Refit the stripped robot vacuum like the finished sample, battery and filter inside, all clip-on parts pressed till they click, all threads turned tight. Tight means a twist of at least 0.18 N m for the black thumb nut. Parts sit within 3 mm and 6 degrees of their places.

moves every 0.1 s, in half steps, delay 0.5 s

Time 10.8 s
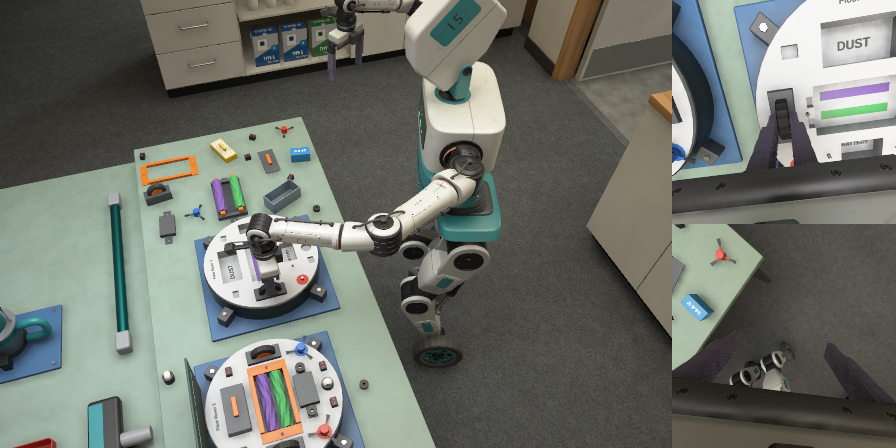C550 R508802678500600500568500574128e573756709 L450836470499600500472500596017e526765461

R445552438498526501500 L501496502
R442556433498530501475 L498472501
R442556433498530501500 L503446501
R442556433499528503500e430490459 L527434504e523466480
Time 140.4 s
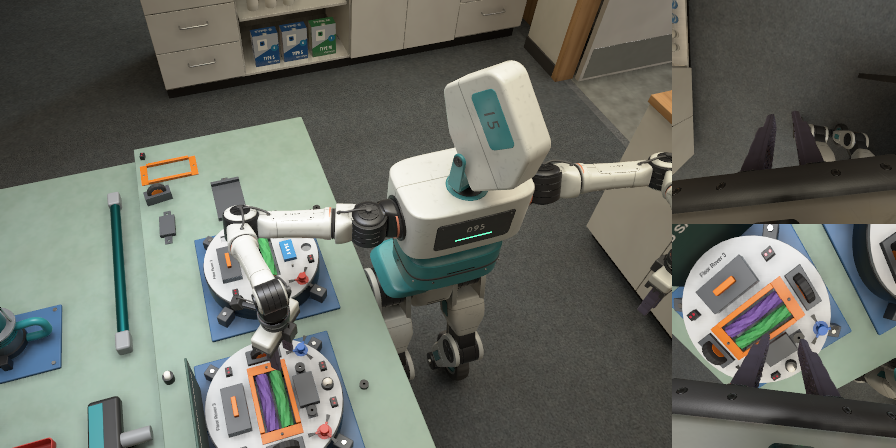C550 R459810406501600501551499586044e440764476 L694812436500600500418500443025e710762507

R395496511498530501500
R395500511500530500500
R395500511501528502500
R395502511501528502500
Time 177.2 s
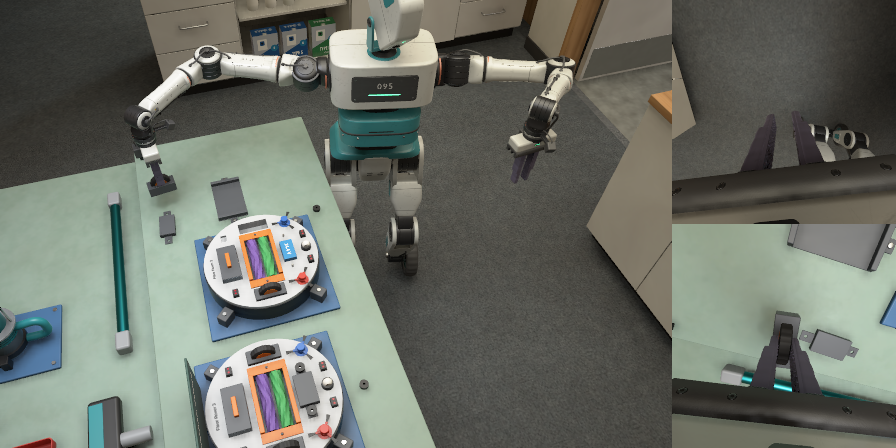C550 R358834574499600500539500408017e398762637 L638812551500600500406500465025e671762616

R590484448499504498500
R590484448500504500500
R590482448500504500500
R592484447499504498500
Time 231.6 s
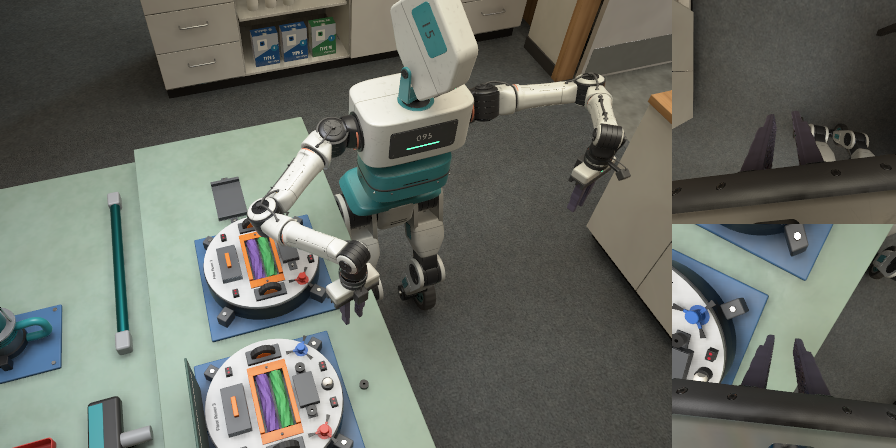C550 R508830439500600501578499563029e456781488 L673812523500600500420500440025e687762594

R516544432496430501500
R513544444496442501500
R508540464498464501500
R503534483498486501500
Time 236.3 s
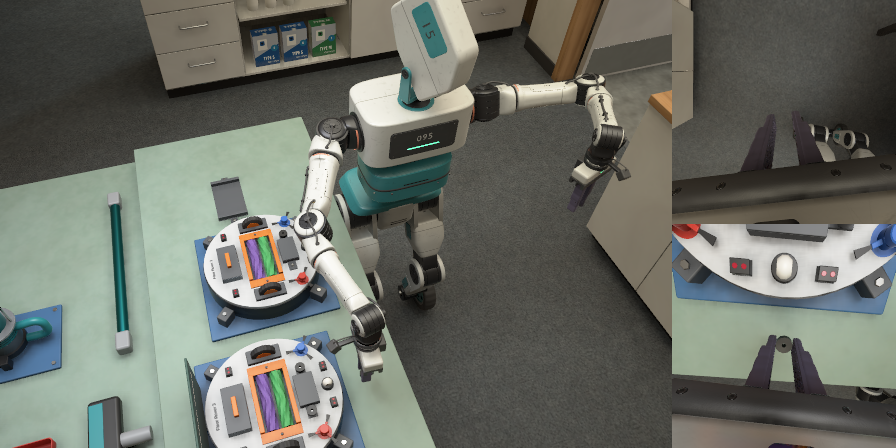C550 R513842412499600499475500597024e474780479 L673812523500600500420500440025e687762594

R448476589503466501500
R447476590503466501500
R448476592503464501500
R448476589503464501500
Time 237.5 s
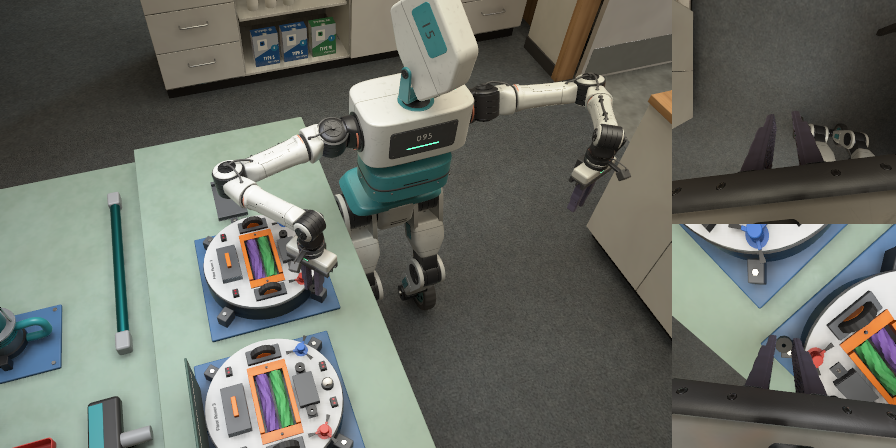C550 R480827467500600499416500554024e426771518 L673812523500600500420500440025e687762594

R489526517500492500500
R498518504
R500506500
hold
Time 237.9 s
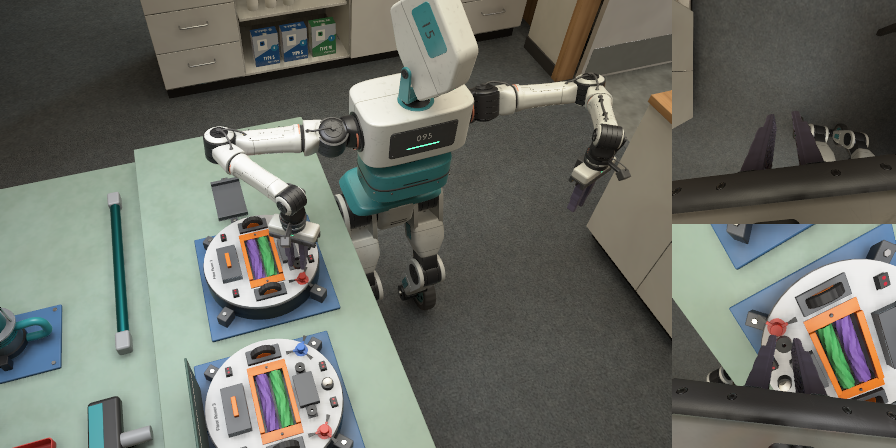C550 R468827488500600499404500527024e418761548 L673812523500600500420500440025e687762594

hold
R499506498
R498512497
R499516496
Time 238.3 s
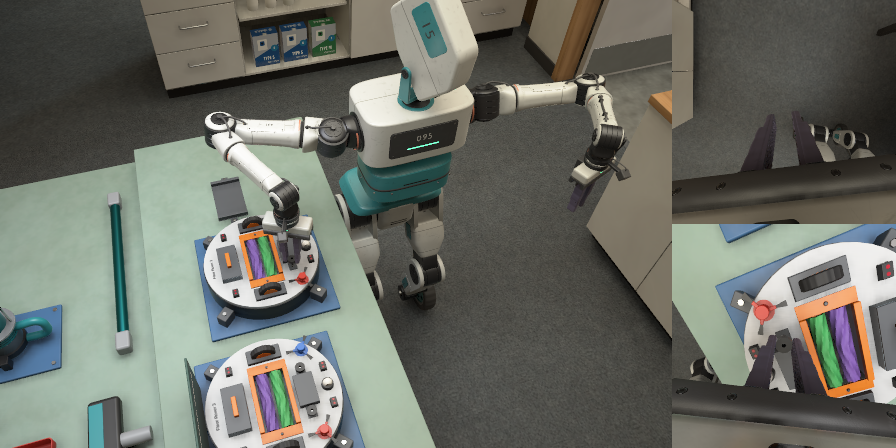C550 R465831493500600500402500521024e418760551 L673812523500600500420500440025e687762594

R501516497
R500514500
R500510500
hold
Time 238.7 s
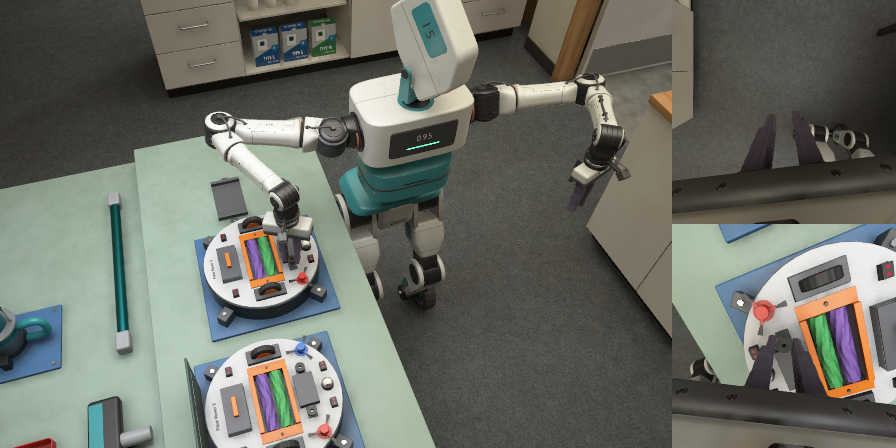C550 R465832492500600500402500522024e418760551 L673812523500600500420500440025e687762594

hold
R498506501501546502500
R498506501501594502500
R500506500502610499500
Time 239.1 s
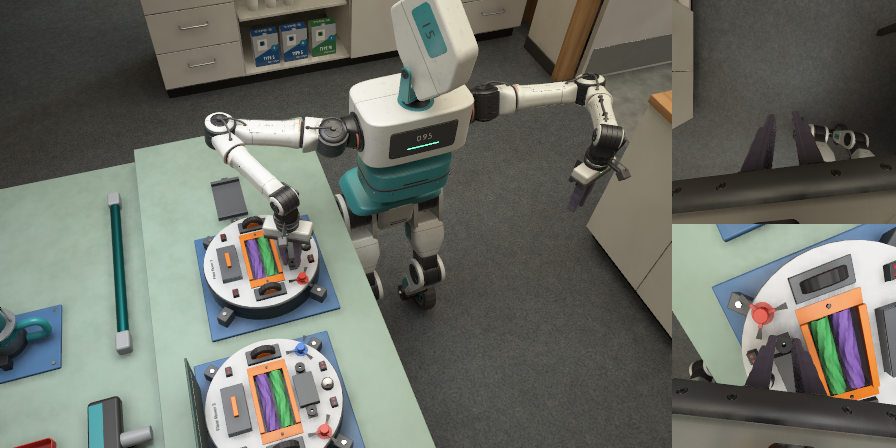C550 R465835492500600500402500522024e418759550 L673812523500600500420500440025e687762594

R500506500502610499500e498504501
R500506500500610500500
R500504500500610500500
R500504500502610499500
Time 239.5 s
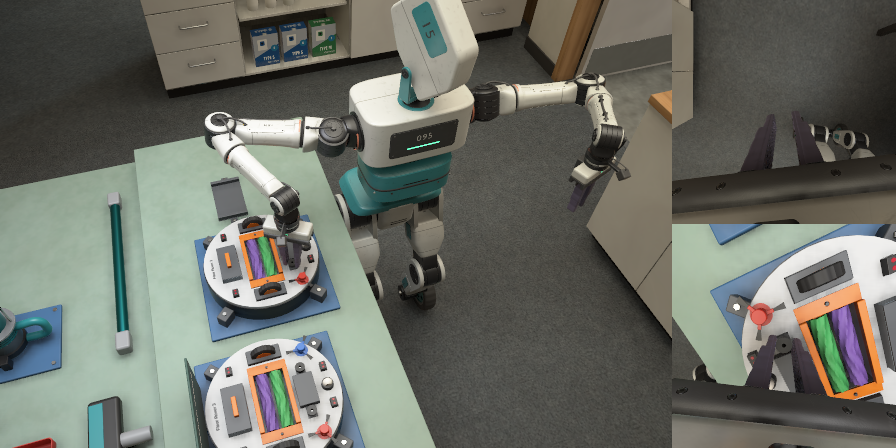C550 R465835492500600500410500544024e418759550 L673812523500600500420500440025e687762594

R500504500502610499500
R499504498500610500500e501504497
R501504497500612500500
R501504497502612499500
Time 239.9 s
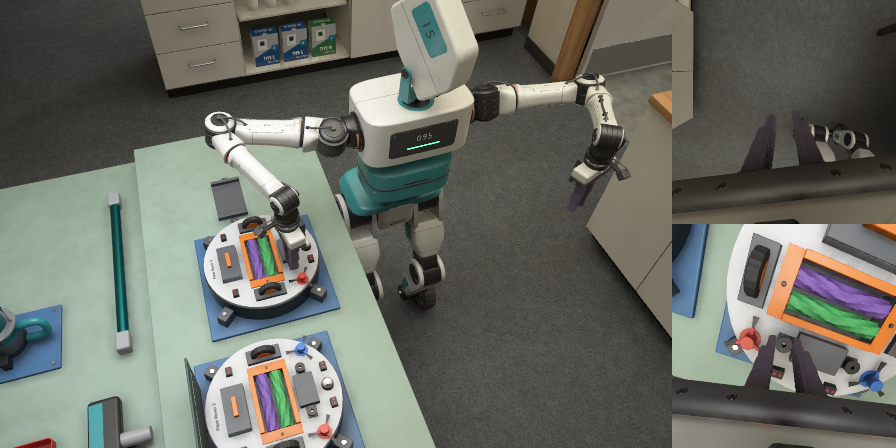C550 R465835492500600500473500596024e418759550 L673812523500600500420500440025e687762594

R501504497502610499500
R501504497500610500500e499504498
R499504498500610500500
R498504497500610500500
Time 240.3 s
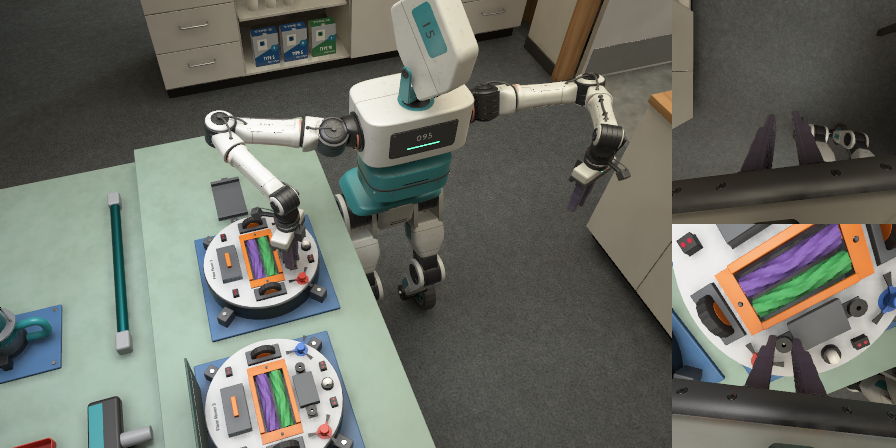C550 R465835492500600500553500585024e418759550 L673812523500600500420500440025e687762594

R498504497500612500500
R498504497500612500500
R498504497500610500500e500502500
R498502497500610500500
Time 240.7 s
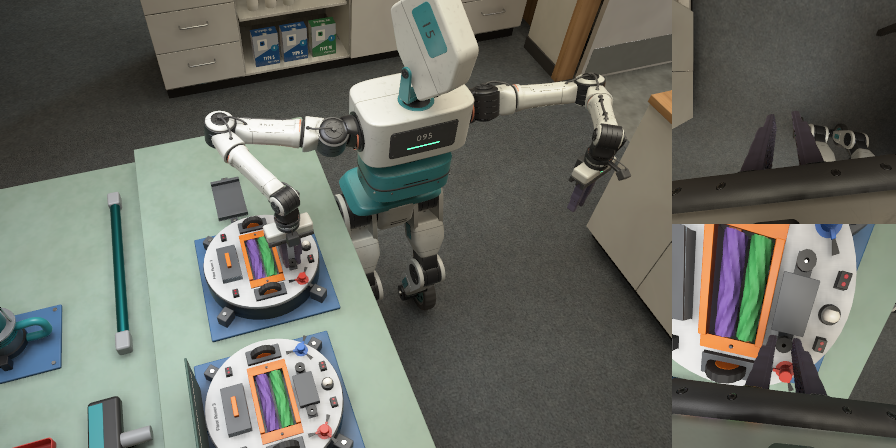C550 R465836492500600500598500517024e418759550 L673812523500600500420500440025e687762594

R498502497500612500500
R498500497498612501500
R496500498498610501500e502502499
R496498498500610500500
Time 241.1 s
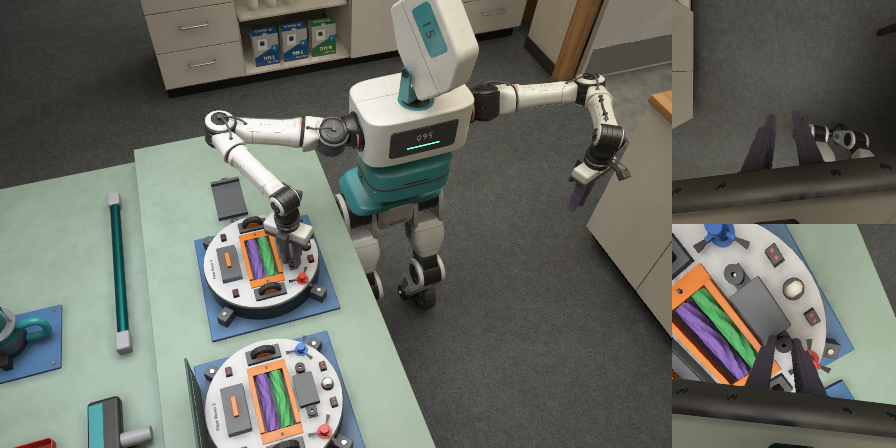C550 R465836492500600500579500438024e418758550 L673812523500600500420500440025e687762594

R497498499500604500500
R497498499498566501500
hold
hold
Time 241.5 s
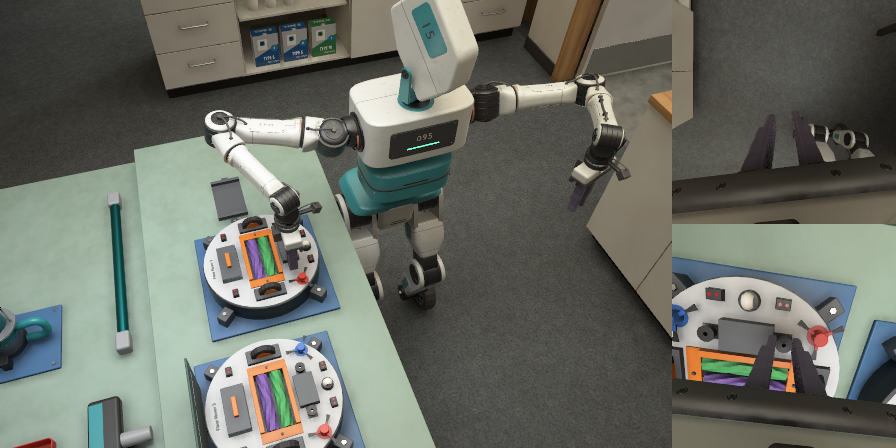C550 R466836492500600500507500400024e418758550 L673812523500600500420500440025e687762594

R497498499500502500500
hold
hold
R497498499498500501510
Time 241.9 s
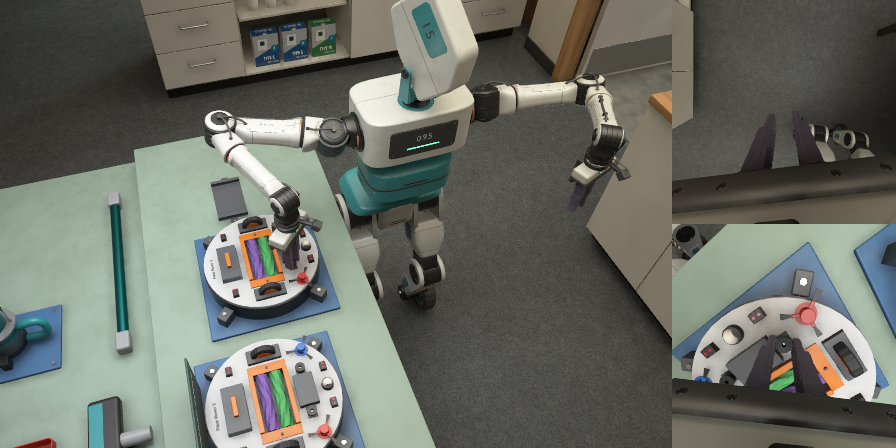C550 R466836492500600500451501413024e419757550 L673812523500600500420500440025e687762594

R497498499498500501505
hold
hold
hold
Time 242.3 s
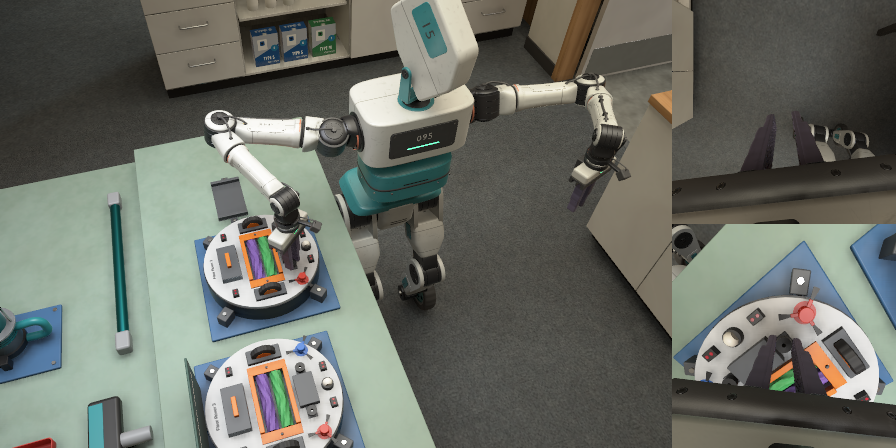C550 R466836492501600500449501414024e418757550 L673812523500600500420500440025e687762594

hold
R500498500500496500500
R502488503500484500500
R502480506500466500471
R502484506500438500500e501504504
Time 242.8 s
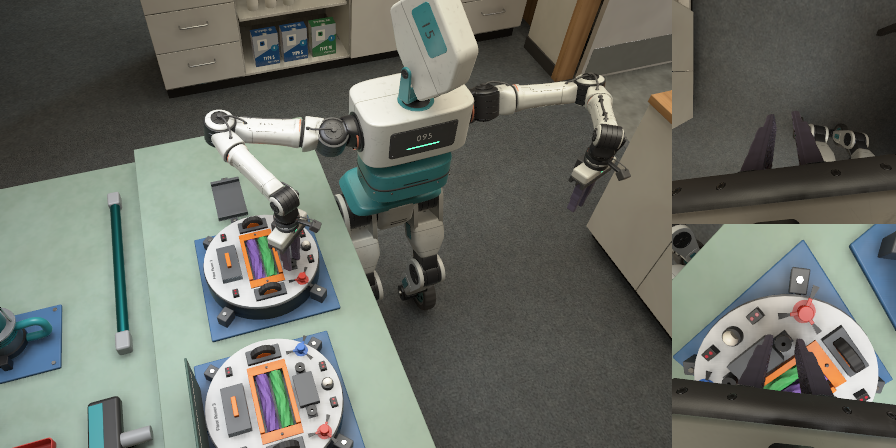C550 R465835492500600500449500414029e419757550 L673812523500600500420500440025e687762594

R501494502500414500500e500506500
R500500500500402500500
R500502500500400500500
R500500500500400500500e501504497
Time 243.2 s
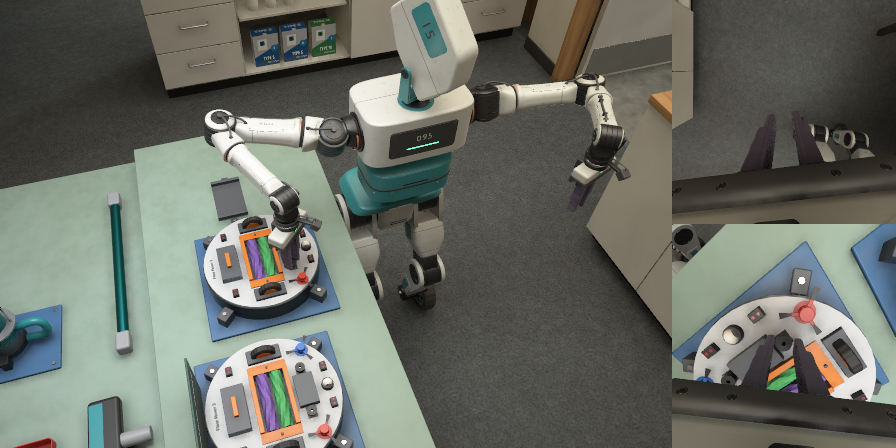C550 R465834492500600500457500410019e419757551 L673812523500600500420500440025e687762594

R500500500500402500500
R500500500500402500500
R500500500500400500500e499506498
R500500500500400500500
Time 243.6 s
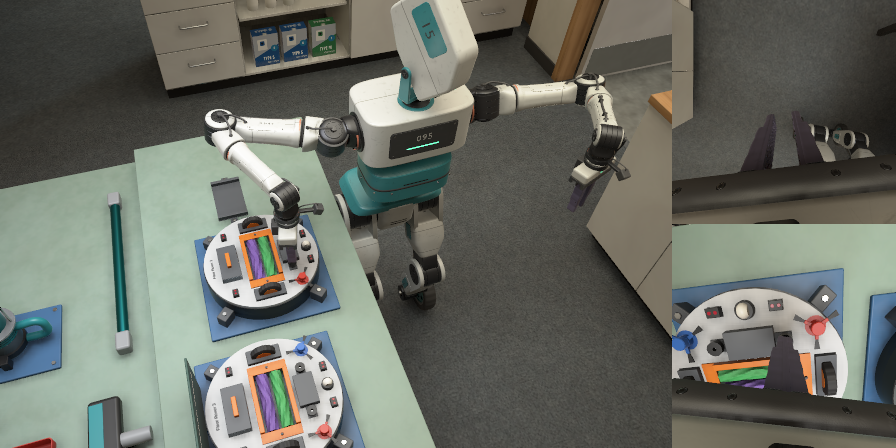C550 R465832493500600500521500402000e418757551 L673812523500600500420500440025e687762594

R500500500500400500500
R500500500500400500500
R500500500500402500500e498504504
R500500500500402500500
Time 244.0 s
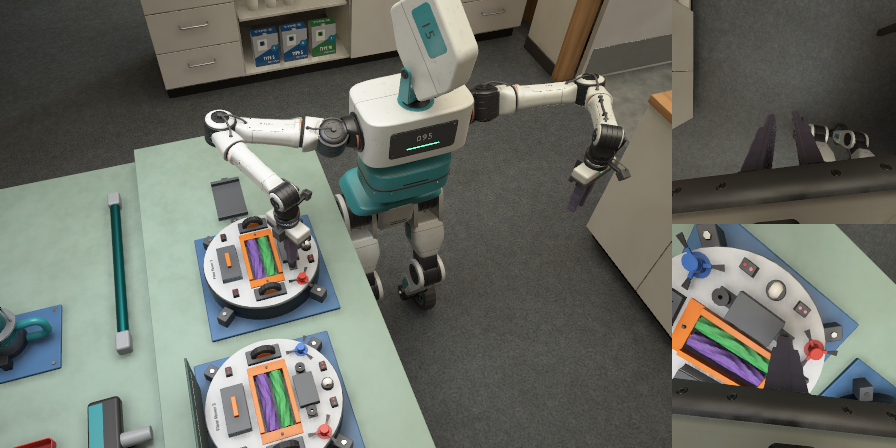C550 R465832493500600500583500444000e418759551 L673812523500600500420500440025e687762594

R500500500500400500500
R500500500500400500500
R500500500500402500500e498504504
R500500500500402500500
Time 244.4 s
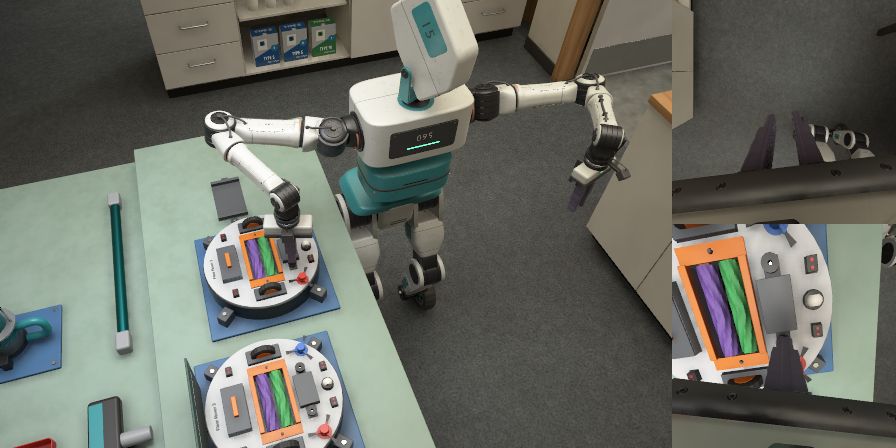C550 R465832493500600500600500507000e418758551 L673812523500600500420500440025e687762594

R500500500502400499500
R500500500502400499500
R506502501500408500500e497510499
R527510509500444500500
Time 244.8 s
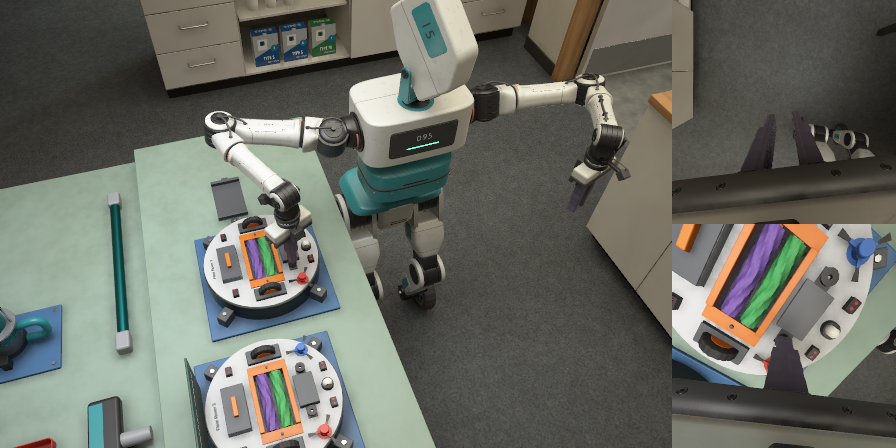C550 R465832493500600500560500580000e418759551 L673812523500600500420500440025e687762594

R546516515500480500500
R524518508
R493516497
R491512482
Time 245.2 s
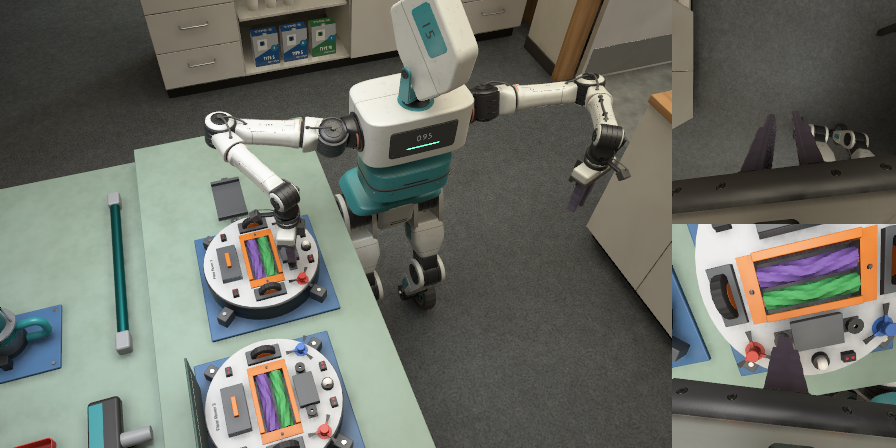C550 R466832493500600500489500599000e418760551 L673812523500600500420500440025e687762594

R496504469
R489502464
R478502469
R460502479
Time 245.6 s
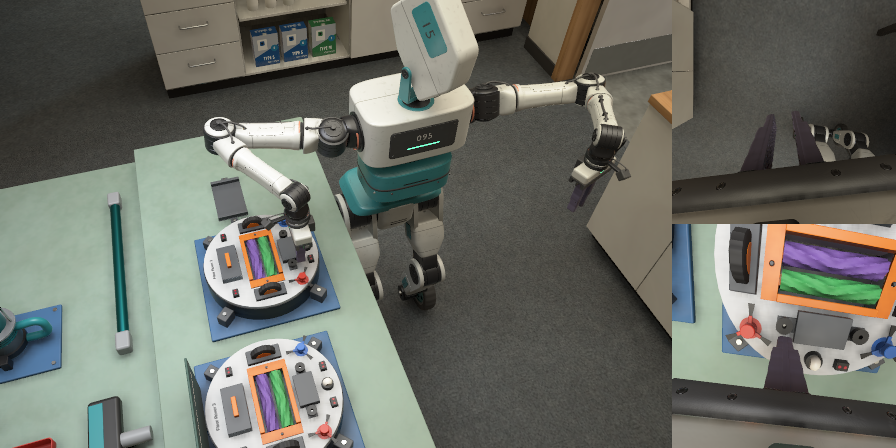C550 R471836495500600500472500596000e418761548 L673812523500600500420500440025e687762594

R452502489
R458500501
R464500511
R474500529
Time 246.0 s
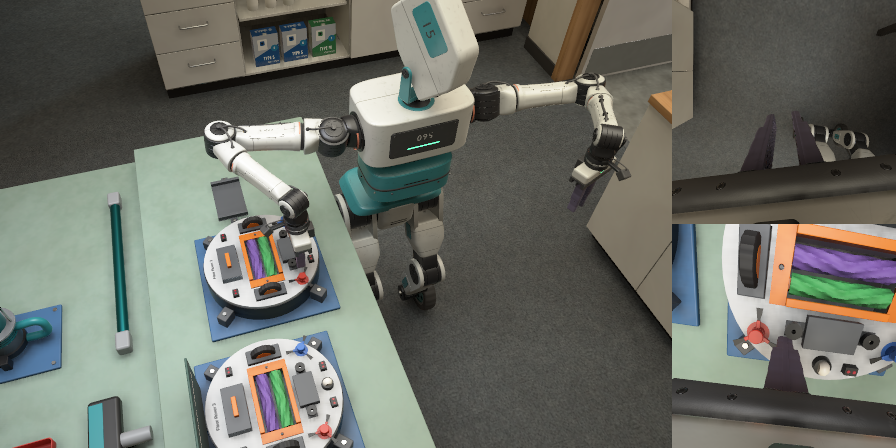C550 R471836489501600501472500596000e419762543 L673812523500600500420500440025e687762595

R482498538
R489488527
R495476510
R518478505
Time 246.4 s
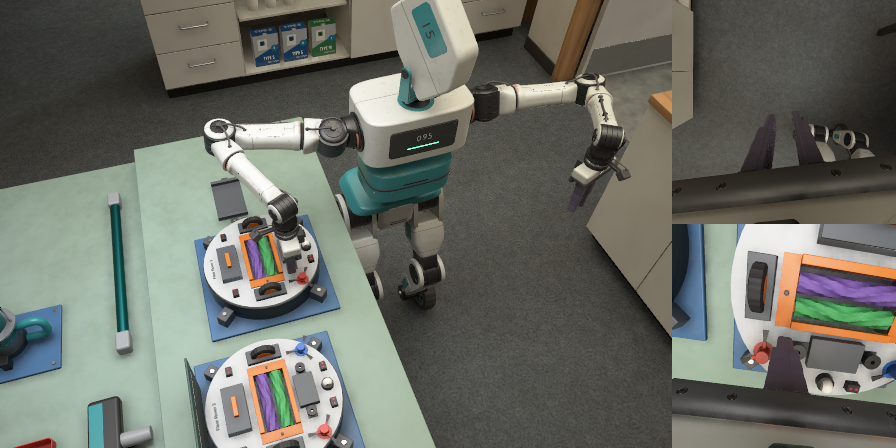C550 R463836486501600499472501596000e418760548 L673812523500600500420500440025e687762594

R548490511
R564504518
R559514517
R524520508
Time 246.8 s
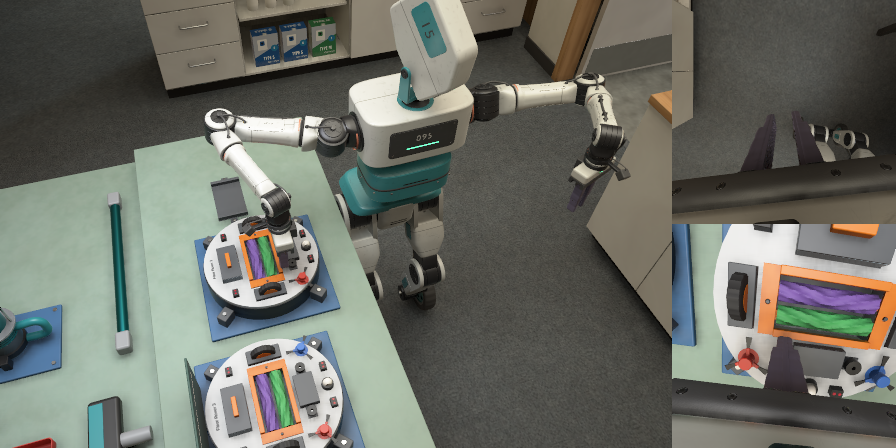C550 R459836491500600500472500596000e418758554 L673812523500600500420500440025e687762594

R492518495e498506504
R491510482
R499504469
R490502463
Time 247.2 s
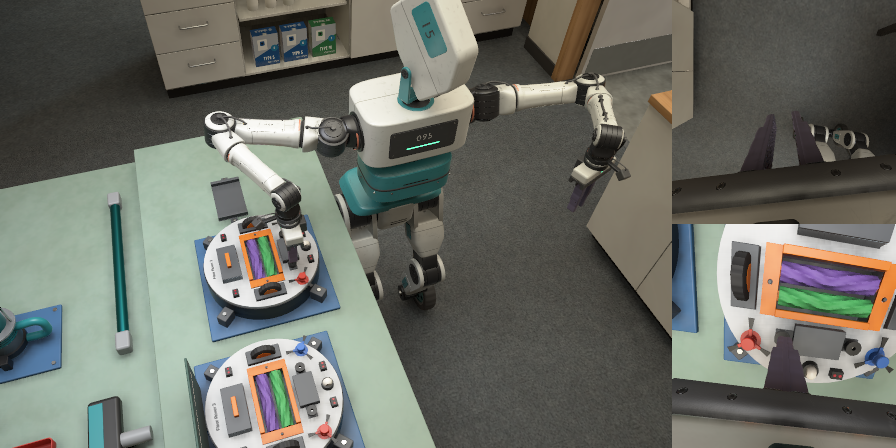C550 R468833494500600500472500596000e418759550 L673812523500600500420500440025e687762594

R478502469
R461500477
R453500490
R456500502
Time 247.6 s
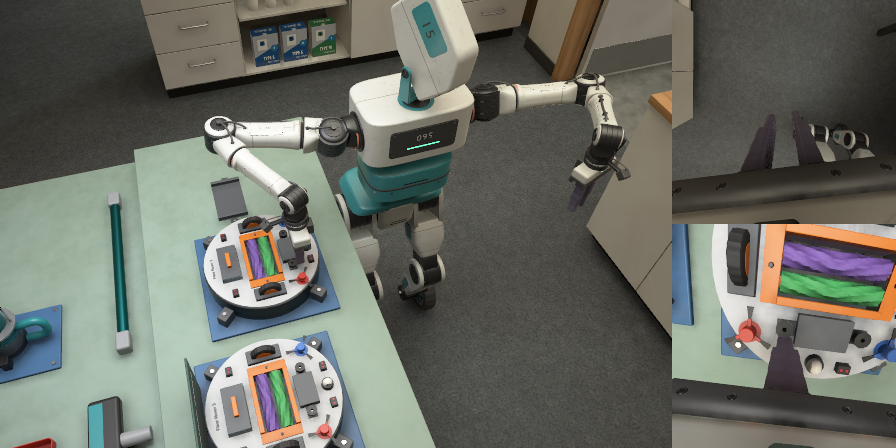C550 R471836493501600501472500596000e418762545 L673812523500600500420500440025e687762594

R463500512
R473500528
R482498538
R489488527
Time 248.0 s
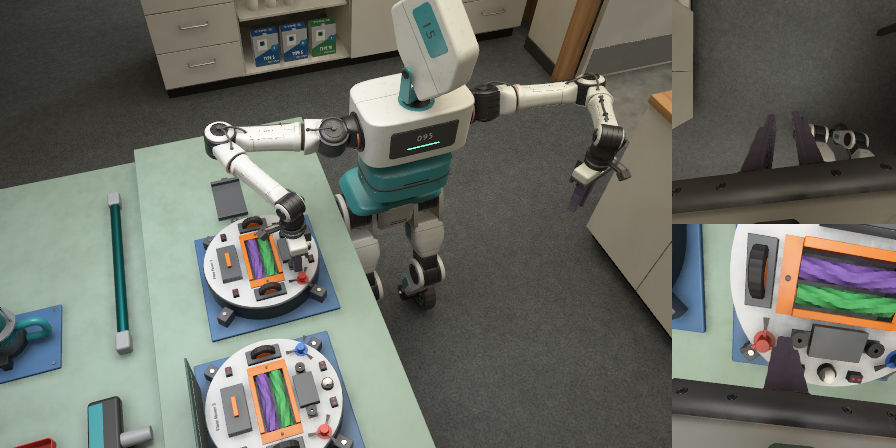C550 R467836487501600500472500596000e418761545 L673812523500600500420500440025e687762594

R494476509
R518478505
R543488510
R537496509
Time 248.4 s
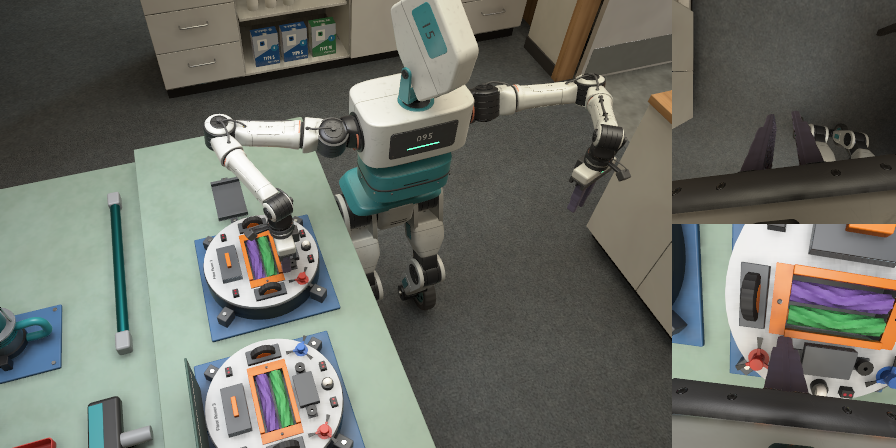C550 R460837489500600499473501596000e418759553 L673812523500600500420500440025e687762594

hold
hold
hold
R527508509
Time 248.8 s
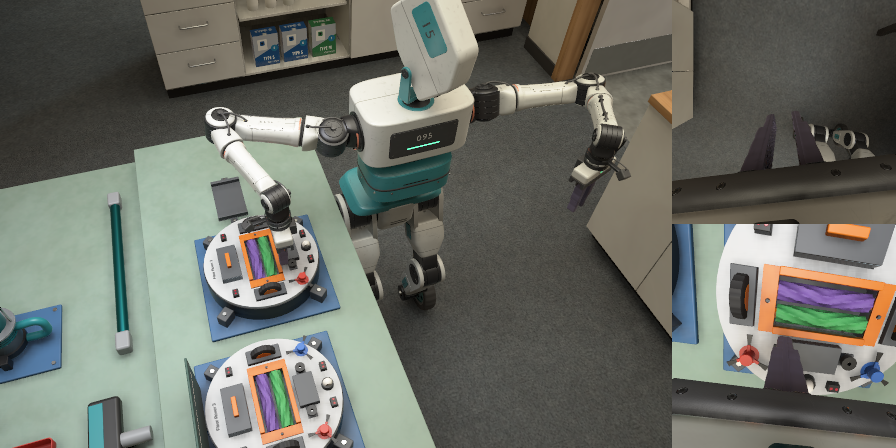C550 R461833492500600500473500596000e418758554 L673812523500600500420500440025e687762594

R549516516
R527520509
R494518494
R491510482
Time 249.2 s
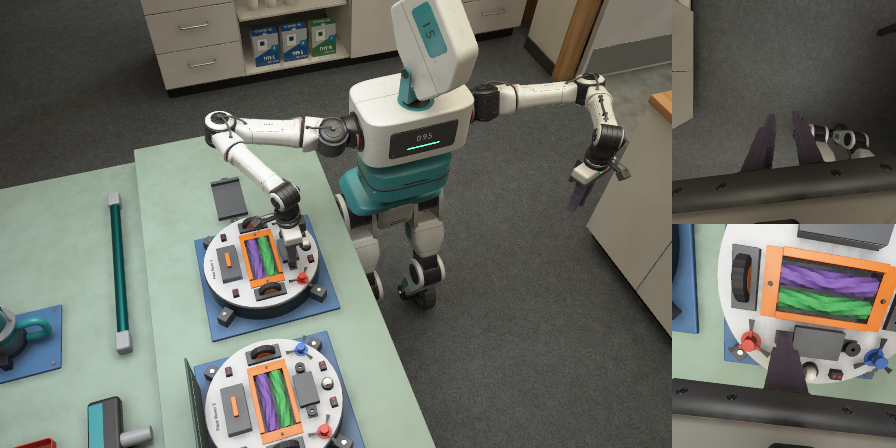C550 R465832493500600500472500596000e418759551 L673812523500600500420500440025e687762594

R497502471
R489502464
R478502469
R461502477e498504508
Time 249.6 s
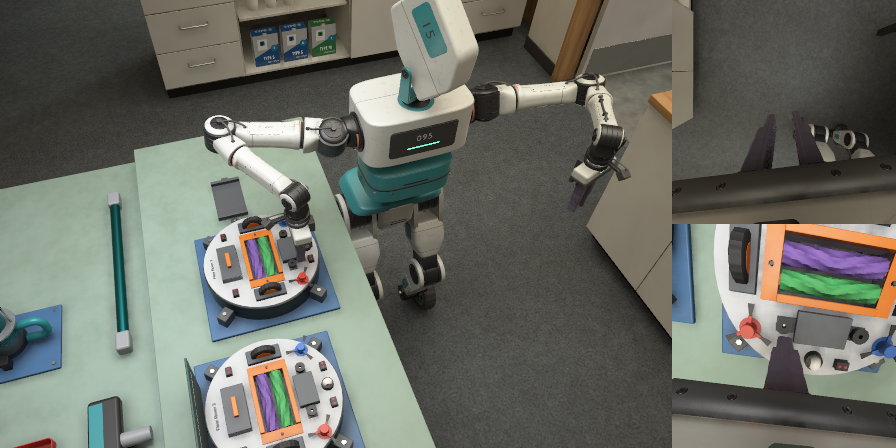C550 R471836495500600500472500596000e418760547 L673812523500600500420500440025e687762594

R453502490
R456500502
R463500512
R473500528
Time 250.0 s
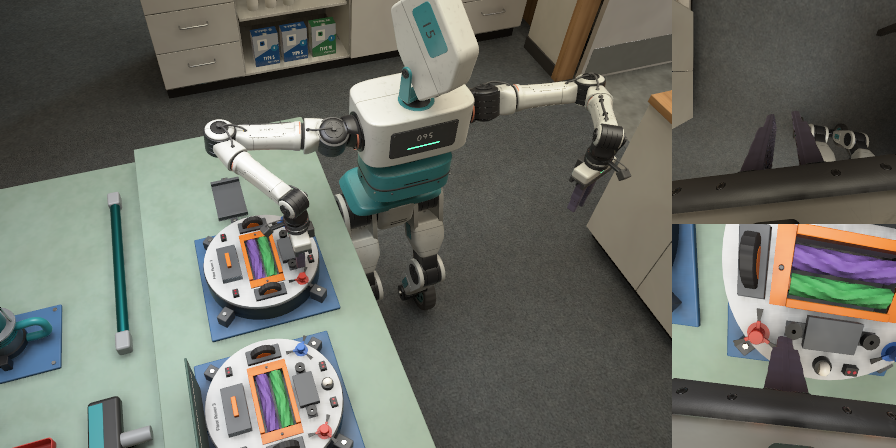C550 R471836490501600501472500596000e419761544 L673812523500600500420500440025e687762594

R484498537
R490488525
R494478509
R516482502
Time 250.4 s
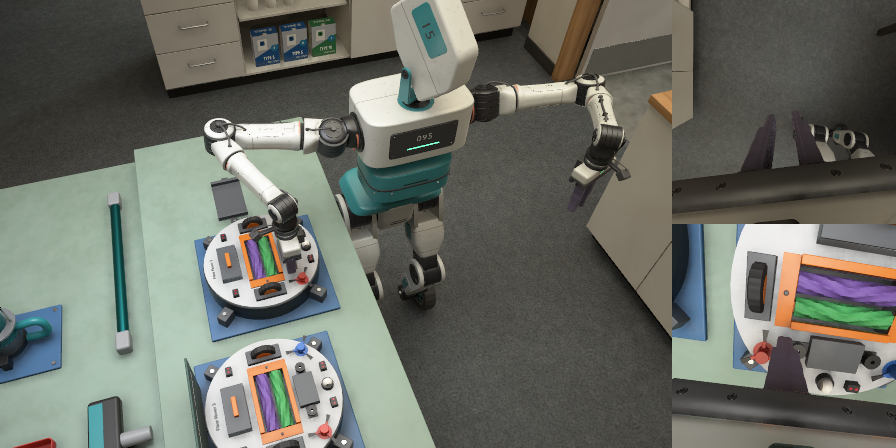C550 R463836486501600499473501596000e418760548 L673812523500600500420500440025e687762594

R539496505
R534506504
R514512503
R503514501
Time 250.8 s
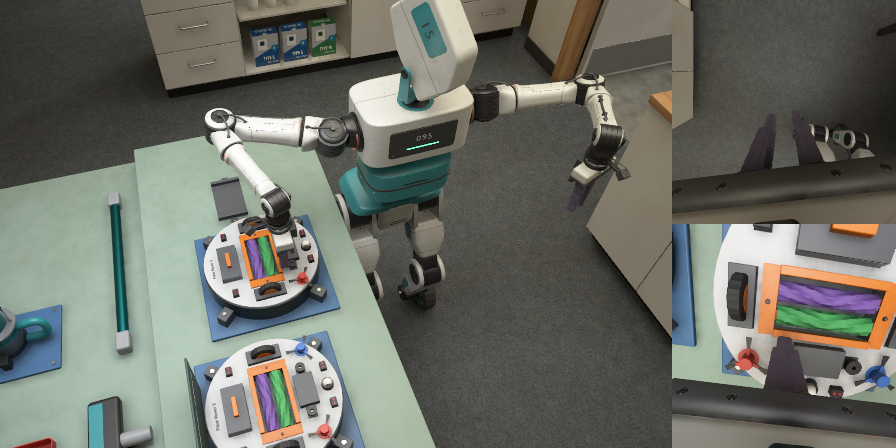C550 R459835491500600500472500596000e418758554 L673812523500600500420500440025e687762594

R500514500500508500500
R500512500500546500500
R500512500500588500500e498504501
R499512498502606499500e499506498
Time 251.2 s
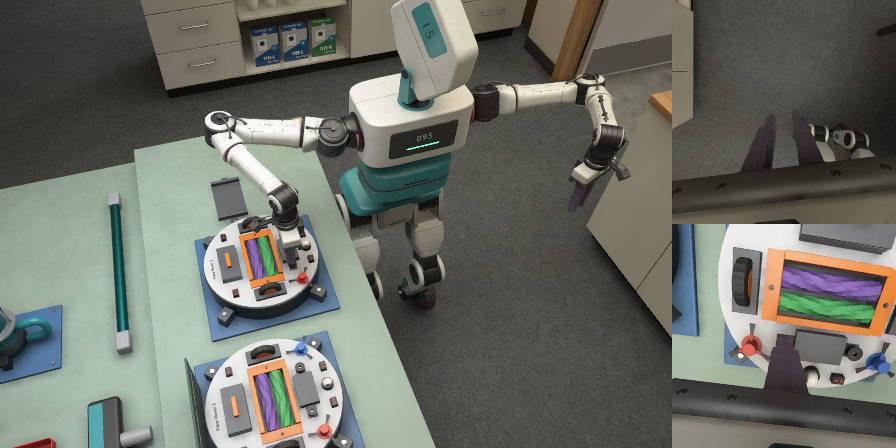C550 R465834492500600500472500596000e418759550 L673812523500600500420500440025e687762594

R499512498502610499500e499504498
R499512498500612500500
R499512498500612500500
R498512501500610500500
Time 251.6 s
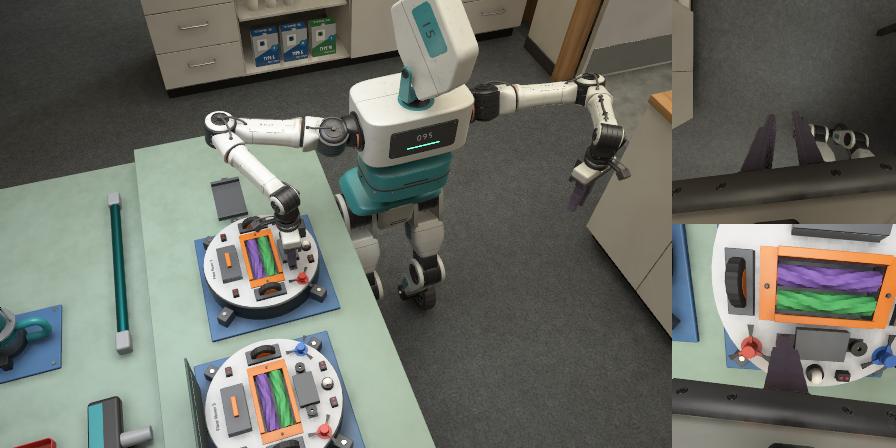C550 R465835492500600500496500600000e418759550 L673812523500600500420500440025e687762594

R500512500500610500500
R500512500502612499500e501502497
R501512497500612500500e499506498
R500512500500610500500e500502500
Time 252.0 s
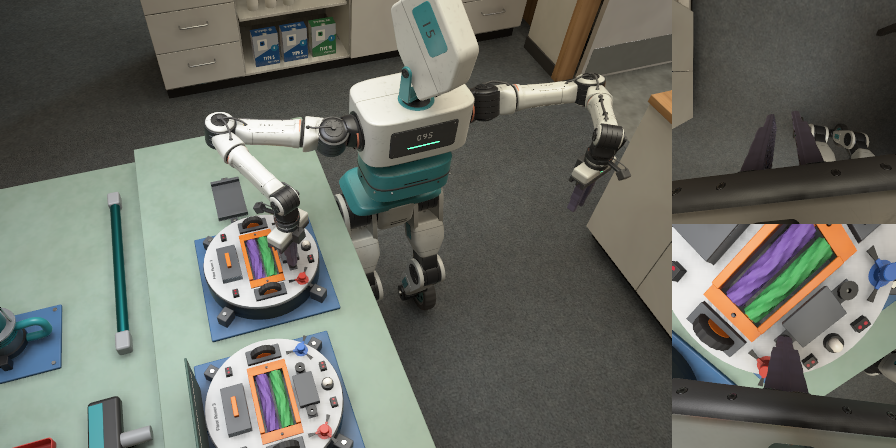C550 R465835492500600500564500577000e418759550 L673812523500600500420500440025e687762594

R498512501500610500500e500498500
R499512498500612500500e501498497
R501512497500612500500e501498497
R499512498500612500500e501500497
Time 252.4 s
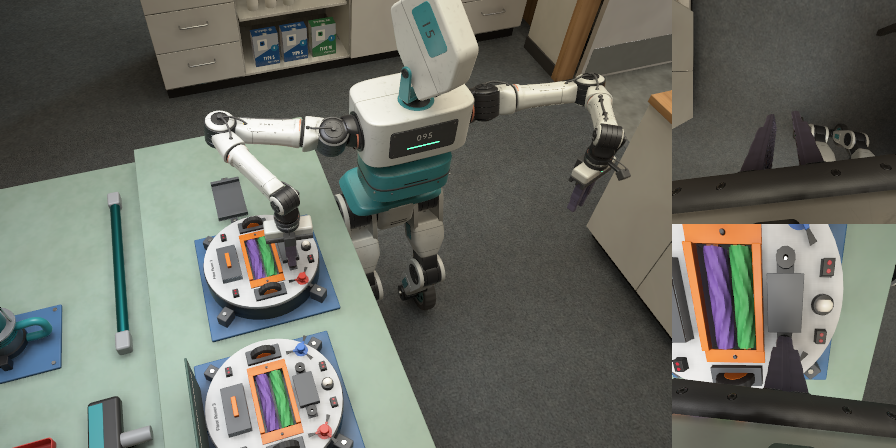C550 R465835492500600500600500494000e418759550 L673812523500600500420500440025e687762594

R499510498500602500500
R498500497500550500500
R499492496500488500529
R499490496500438500500
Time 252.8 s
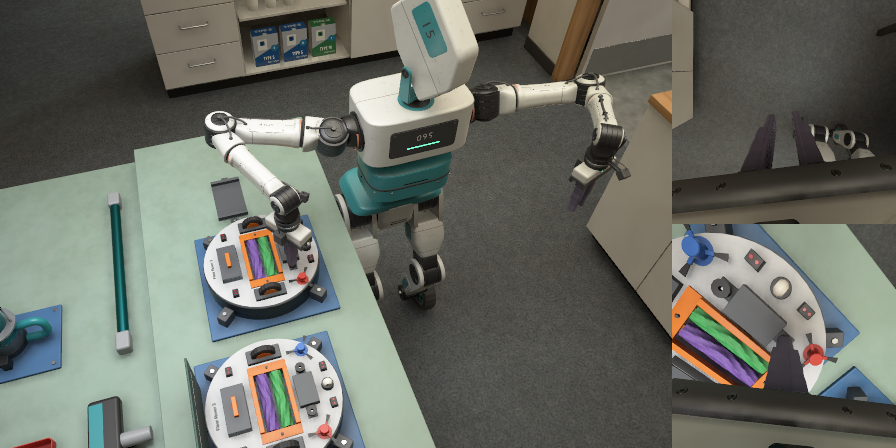C550 R465835492500600500570500429000e418759550 L673812523500600500420500440025e687762594

R501494497500406500500
R500498500500394500500e498506501
R500500500500392500500
R500500500500390500500
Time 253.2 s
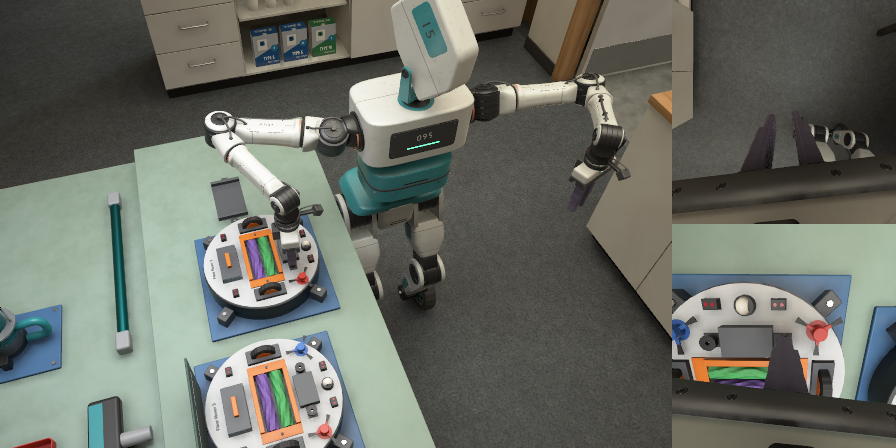C550 R465835492500600500516500401000e418759550 L673812523500600500420500440025e687762594

R500500500500390500500
R500500500500392500500
R500500500500392500500e498508501
R500500500499390498500
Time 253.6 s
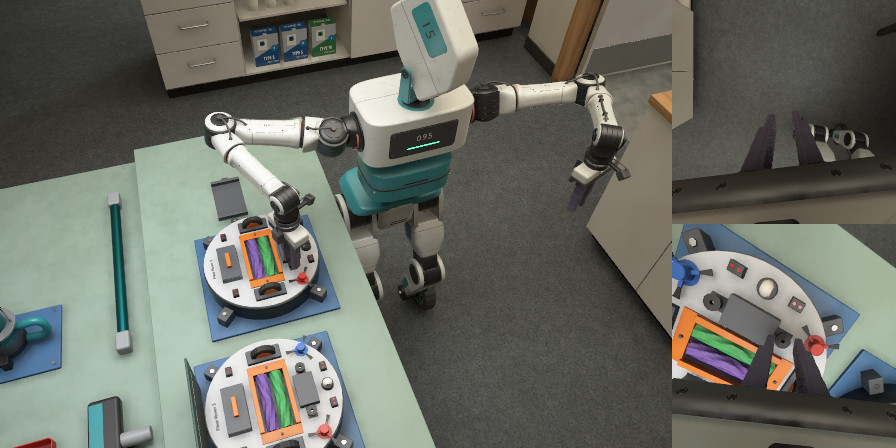C550 R465834492500600500576500435029e418759550 L673812523500600500420500440025e687762594

R500502500499398498500
R505504497500438500500
R507506493500478500500
R504512495
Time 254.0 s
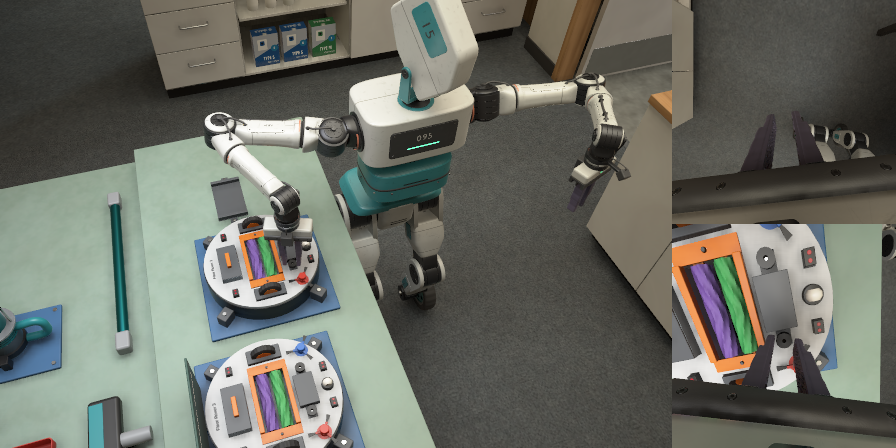C550 R465834492500600500600500503029e418759549 L673812523500600500420500440025e687762594

R502516499500502500471
R501510502
R500504500500500500500
hold
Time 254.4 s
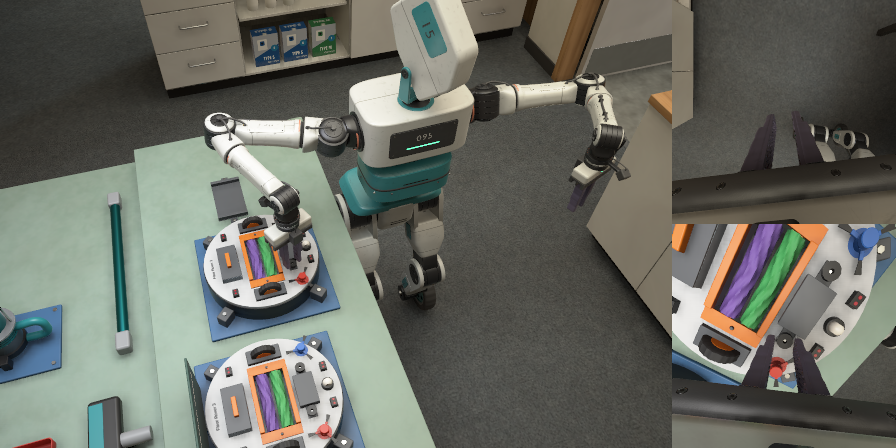C550 R466834491500600500574500567029e418760548 L673812523500600500420500440025e687762594

R500500500
hold
R499500498500504500500
R499500498500524500500
